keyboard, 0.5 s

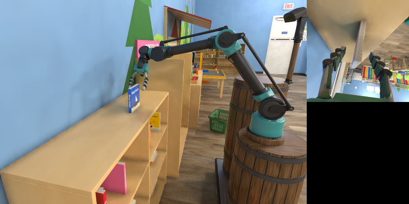R -97 256 1099, -17 74 -65, 97 0 -26, 70. Camera 1276, 0 30 95, 100 0 0

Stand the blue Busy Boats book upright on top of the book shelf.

> d15 r60 w51
